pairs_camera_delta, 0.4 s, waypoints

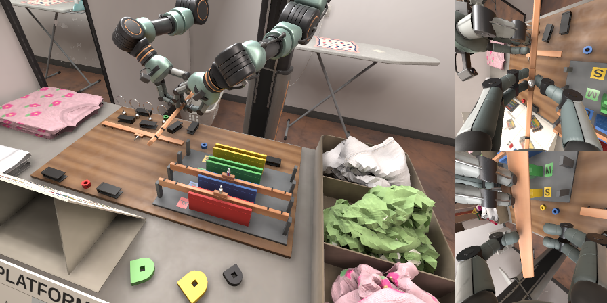R -137 -169 757, 63 70 33, -72 37 58, 34, tips 0 -26 129, 12 25 131, -12 25 131. L -128 -137 694, -62 21 76, 66 66 35, 4, tips 0 12 145, 12 -9 146, -12 -9 146. Base. Camera 1397, 6 -76 -64

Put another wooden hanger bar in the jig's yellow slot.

R: position x=-19 y=-30 z=-18 rotation rx=+0.0 ry=-0.1 rz=+0.0 thumb thumb_x=+0 thumb_y=+0 thumb_z=+0 index index_x=+0 index_y=+0 index_z=+0 middle middle_x=+0 middle_y=+0 middle_z=+0 | L: position x=+32 y=-6 z=-16 rotation rx=+5.8 ry=-2.7 rz=-17.7 grip=-4 thumb thumb_x=+0 thumb_y=-22 thumb_z=-12 index index_x=+0 index_y=+17 index_z=-9 middle middle_x=+0 middle_y=+17 middle_z=-8 | base forward=+0 left=+0 turn_left=+0.0
